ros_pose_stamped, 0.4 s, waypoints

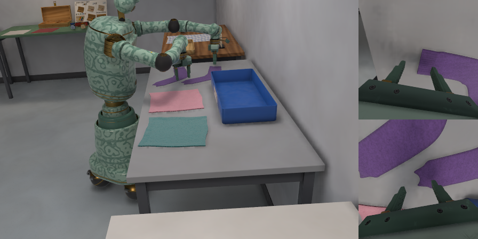R 470 -102 847, 2 0 -100, 90 44 2, 67. L 685 214 842, -2 -2 -100, -13 -99 3, 66. Base. Camera 548 -2094 1510, -5 90 -43, 100 3 -7
right_pose: {position: {x: 0.4704, y: -0.1021, z: 0.8468}, orientation: {x: 0.530, y: 0.848, z: 0.006, w: 0.006}}
right_gripper: {position: 0.0666}
left_pose: {position: {x: 0.6855, y: 0.2139, z: 0.8418}, orientation: {x: 0.998, y: -0.067, z: -0.010, w: 0.012}}
left_gripper: {position: 0.0656}
base: {forward: 0.0000, left: 0.0000, turn_left: 0.000}

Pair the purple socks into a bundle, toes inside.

right_pose: {position: {x: 0.4702, y: -0.1022, z: 0.8457}, orientation: {x: 0.530, y: 0.848, z: 0.006, w: 0.006}}
left_pose: {position: {x: 0.6869, y: 0.2138, z: 0.8403}, orientation: {x: 0.998, y: -0.063, z: -0.004, w: 0.011}}
base: {forward: -0.0001, left: -0.0001, turn_left: 0.000}
